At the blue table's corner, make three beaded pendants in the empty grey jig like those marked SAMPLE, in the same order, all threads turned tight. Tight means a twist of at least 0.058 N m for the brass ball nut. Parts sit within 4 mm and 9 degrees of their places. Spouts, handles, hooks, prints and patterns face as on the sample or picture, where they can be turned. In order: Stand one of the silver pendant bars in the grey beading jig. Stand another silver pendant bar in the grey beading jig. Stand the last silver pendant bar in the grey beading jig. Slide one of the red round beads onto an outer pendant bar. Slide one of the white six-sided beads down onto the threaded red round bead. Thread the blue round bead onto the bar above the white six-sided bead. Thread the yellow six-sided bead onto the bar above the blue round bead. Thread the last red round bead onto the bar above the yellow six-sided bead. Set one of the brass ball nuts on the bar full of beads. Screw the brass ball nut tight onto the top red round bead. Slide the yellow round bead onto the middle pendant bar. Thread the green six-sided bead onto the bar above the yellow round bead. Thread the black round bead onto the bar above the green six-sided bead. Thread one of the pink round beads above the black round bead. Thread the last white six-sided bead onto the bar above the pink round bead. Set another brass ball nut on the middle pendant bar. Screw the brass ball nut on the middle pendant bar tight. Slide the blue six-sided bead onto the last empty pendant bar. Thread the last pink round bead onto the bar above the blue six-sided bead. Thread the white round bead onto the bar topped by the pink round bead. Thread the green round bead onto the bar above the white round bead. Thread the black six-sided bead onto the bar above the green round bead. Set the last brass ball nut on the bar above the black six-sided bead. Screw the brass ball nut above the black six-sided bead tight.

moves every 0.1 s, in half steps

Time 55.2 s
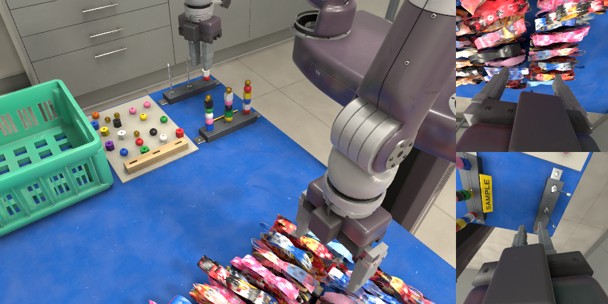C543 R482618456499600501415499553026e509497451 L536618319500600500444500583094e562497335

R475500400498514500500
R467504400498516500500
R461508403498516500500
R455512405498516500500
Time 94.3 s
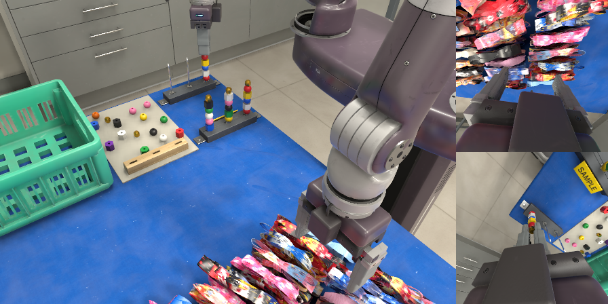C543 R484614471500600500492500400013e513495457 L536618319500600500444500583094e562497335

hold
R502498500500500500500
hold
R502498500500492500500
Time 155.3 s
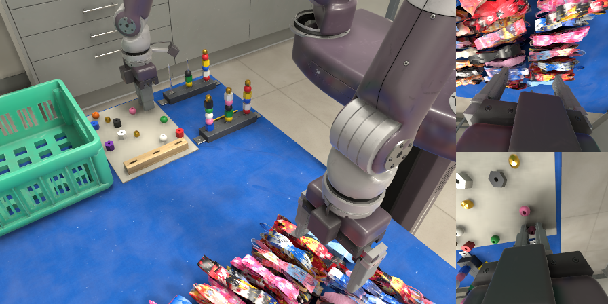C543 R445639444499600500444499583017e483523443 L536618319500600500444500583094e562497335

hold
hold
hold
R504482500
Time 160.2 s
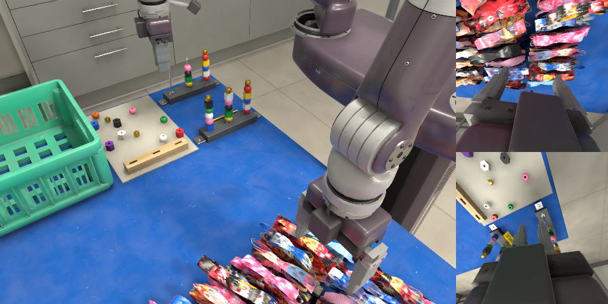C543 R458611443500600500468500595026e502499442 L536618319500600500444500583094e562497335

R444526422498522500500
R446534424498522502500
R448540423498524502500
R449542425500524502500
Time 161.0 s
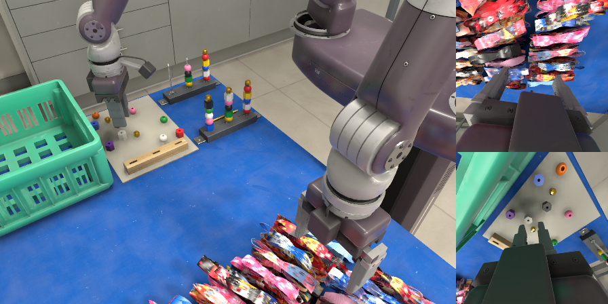C543 R437629414500600501503499600026e484520425 L536618319500600500444500583094e562497335

R491522487498516502500
R500514496
R502506500500502502500
hold
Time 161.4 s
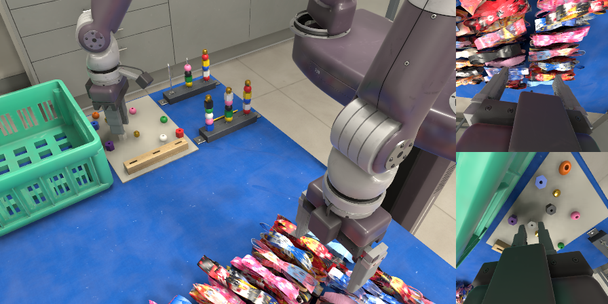C543 R436632413499600500508500600026e483524423 L536618319500600500444500583094e562497335

hold
hold
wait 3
R502510500
R502520500
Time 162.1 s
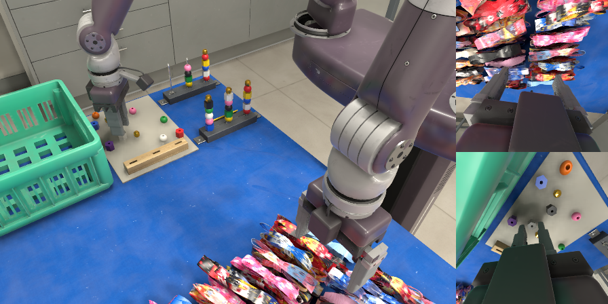C543 R436634413499600500508500600026e482525423 L536618319500600500444500583094e562497335

R502524500
R502522500
R502516500
R500508500
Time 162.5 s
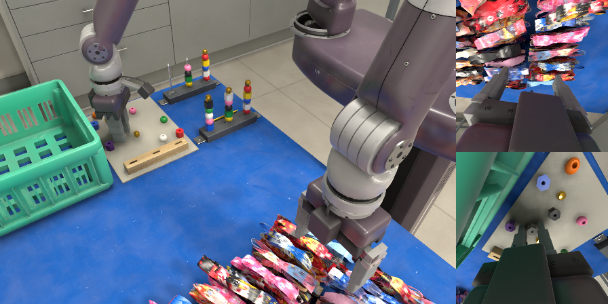C543 R436638413499600500508500600026e481528423 L536618319500600500444500583094e562497335

hold
hold
R502498500500500500474
hold
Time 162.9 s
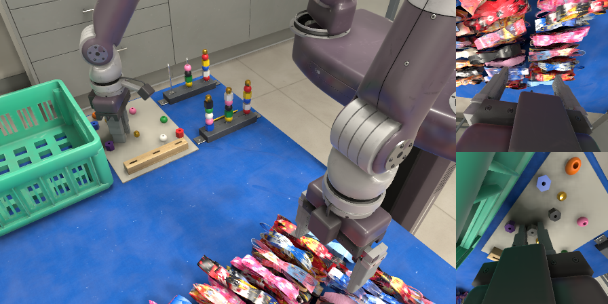C543 R436639413500600500508500600017e481529423 L536618319500600500444500583094e562497335

hold
hold
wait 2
R511484511
R520466525498496498500
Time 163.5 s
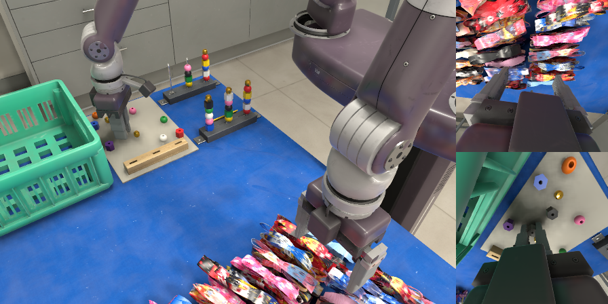C543 R437637414499600500507500600017e481528424 L536618319500600500444500583094e562497335

R535450544498494494500
R548442561498492494500
R555438572500490494500
R558440576499490492500
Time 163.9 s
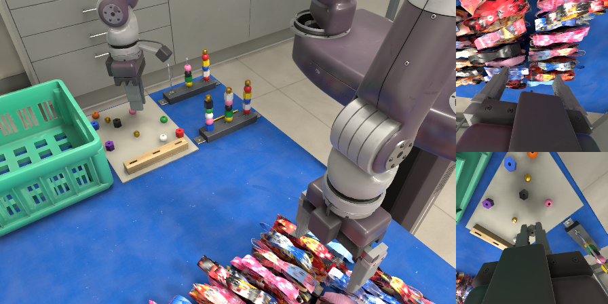C543 R447624428503600498501502600017e488515432 L536618320500600500444500583094e562497335

R558444578499490492500
R558446578499492492500
R560448578499492492500
R562452580499490492500
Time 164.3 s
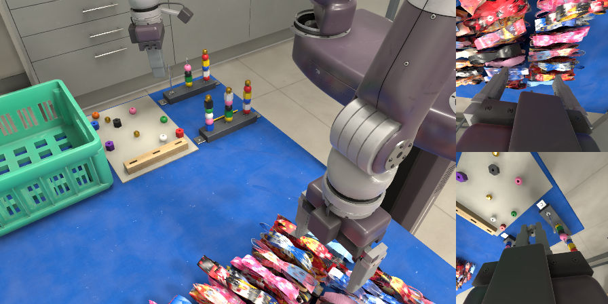C543 R459613445507600497494504600017e497503442 L536618319500600500444500583094e562497335

R562458584500490494500
R562466582500490494500
R551486565499490492500
R535506544499492492500
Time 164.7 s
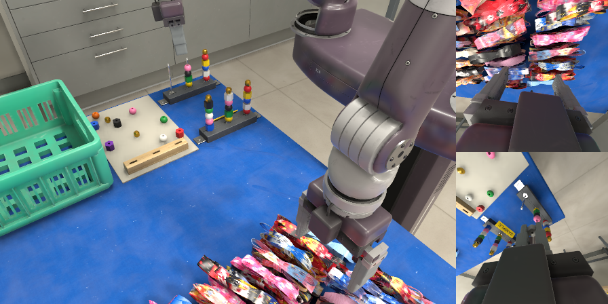C543 R471608461512599496487505599017e505497451 L536618320500600500444500583094e562497335

R518512523500494494500
R507512508
hold
hold
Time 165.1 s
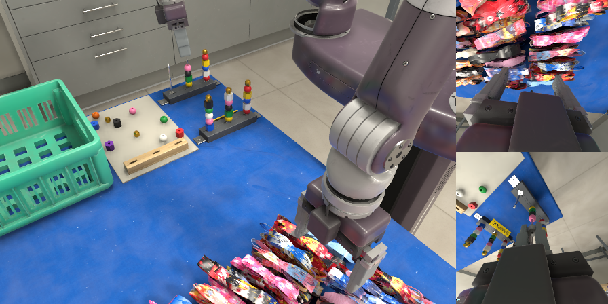C543 R472610463514599496485506599017e504499453 L536618319500600500444500583094e562497335

hold
hold
hold
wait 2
R502502500
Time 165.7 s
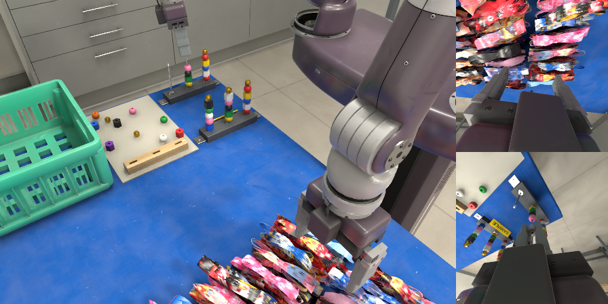C543 R472611463514599496485506599017e504499453 L536618319500600500444500583094e562497335

R502506500
R502508498
R502508498
R502508500
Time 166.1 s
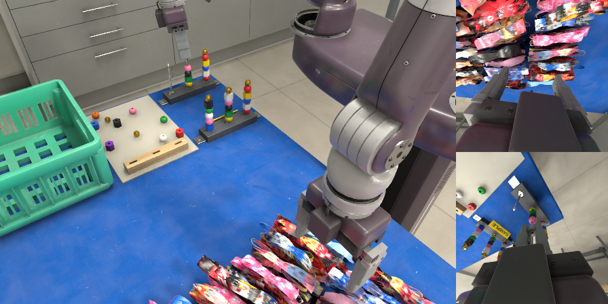C543 R472613463514599496485506599017e503500453 L536618319500600500444500583094e562497335

R502508502
R504498500
R506500500
R504500500
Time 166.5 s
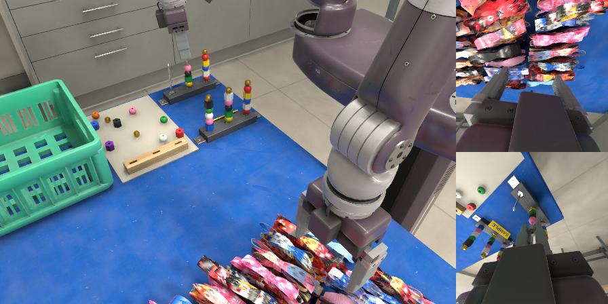C543 R472613463514599496485506599017e503500453 L536618319500600500444500583094e562498335

hold
hold
hold
R504494500
R504490500500498500500
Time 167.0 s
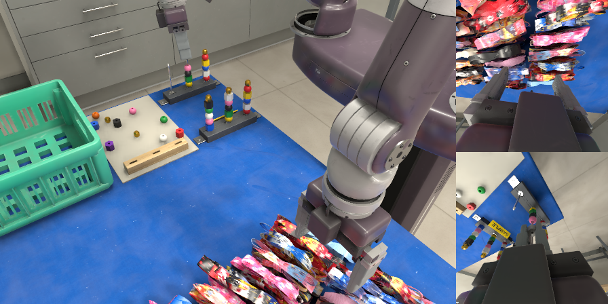C543 R472612463514599496485506599017e503500453 L536618319500600500444500583094e562497335

R504490500
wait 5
R502498500
hold
hold
R502500500
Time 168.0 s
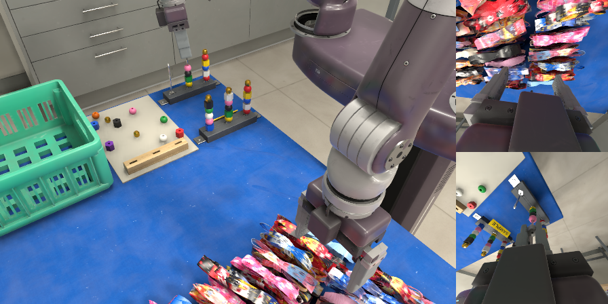C543 R472612463514599496485506599017e504499453 L536618319500600500444500583094e562497335

R502502500
R502504502
R502506502
R500508500
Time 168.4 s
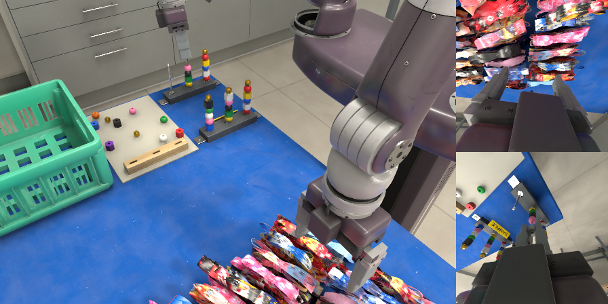C543 R472613463514599496484506599017e503500453 L536618319500600500444500583094e562497335

R498506500
R500504500
R500504500
R502504500500500504500
